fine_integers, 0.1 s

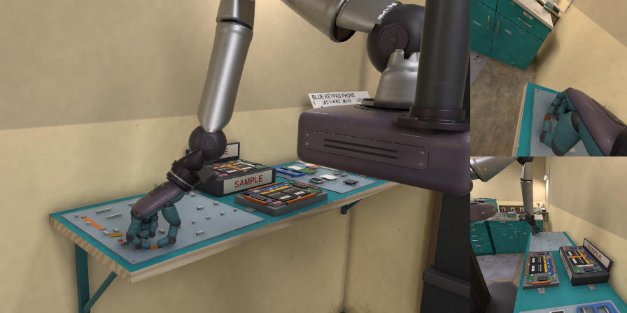R 411 251 -4, 0 0 -100, 41 91 0, 4, tips 18 33 106, 19 59 107, 7 44 71, -10 40 63, -21 39 57. Base. Camera -255 677 355, 70 -68 -21, -69 -72 3
41122,25113,-441,6610,30693,-37,400,1808,3253,10627,1851,5947,10721,666,4359,7112,-973,4000,6348,-2140,3912,5686,0,0,0

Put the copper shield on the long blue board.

41080,25165,339,6610,30689,-37,0,1836,3638,10445,1874,5511,10605,666,4360,6818,-973,4001,6049,-2033,4011,5491,-5,7,0
